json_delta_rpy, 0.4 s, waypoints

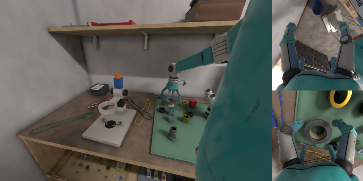R 321 -722 61, 1 0 -100, -2 100 0, 96, tips 0 -55 123, 54 0 123, 0 55 123, -54 0 123. L 374 302 546, -5 0 -100, 28 -96 -2, 126, tips 0 73 123, 73 0 123, 0 -73 123, -73 0 123. Base. Head -53 24. Camera 132 -74 403, 55 -73 -41, -80 -61 0

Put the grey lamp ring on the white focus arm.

{"right": {"position": {"x": -0.5, "y": 0.6, "z": -13.1}, "rotation": {"roll": -0.3, "pitch": 0.5, "yaw": 0.0}, "thumb": {"thumb_x": 0.0, "thumb_y": 0.3, "thumb_z": -0.1}, "index": {"index_x": 0.3, "index_y": 0.0, "index_z": 0.0}, "middle": {"middle_x": 0.0, "middle_y": 0.4, "middle_z": 0.0}, "ring": {"ring_x": -0.3, "ring_y": 0.0, "ring_z": 0.0}}, "left": {"position": {"x": -0.2, "y": 0.1, "z": 0.1}}, "base": {"forward": 0.1, "left": -0.1, "turn_left": 0.0}}
